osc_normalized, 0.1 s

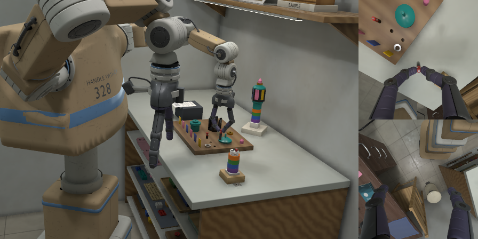R 313 -264 354, 0 0 -100, 0 100 0, 126, tips 0 -74 146, 0 74 147. L 382 477 132, 1 0 -100, 94 -34 1, 5, tips 0 12 145, 0 -9 146. Base. Camera 489 -1042 701, -17 93 -34, 98 20 5

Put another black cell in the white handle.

[0.000, 0.000, 0.000, 0.000, 0.000, 0.000, -1.00, 0.000, 0.000, 0.000, 0.000, 0.000, 0.000, 0.051, -0.126, 0.044, -0.005, -0.004, 0.096, 1.00, 0.000, 0.000, 0.000, 0.000, 0.000, 0.000, 0.000, 0.000, 0.000]
